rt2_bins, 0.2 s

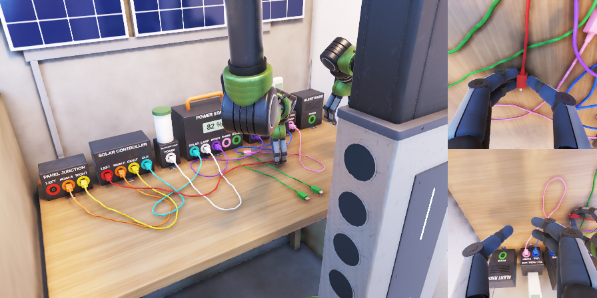R 319 -287 150, 17 0 -99, 0 100 0, 30, tips 0 -24 145, 12 23 147, -12 23 146. L 394 -101 17, -3 -7 -100, 94 -35 0, 13, tips 0 14 145, 12 -15 146, -12 -16 146. Base. Camera -451 538 584, 80 -41 -45, -47 -88 -4

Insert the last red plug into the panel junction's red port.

0 128 128 128 128 128 128 195 128 128 128 128 128 128 128 128 128 128 128 136 128 128 128 255 128 110 113 128 143 119 128 143 119 128 128 128
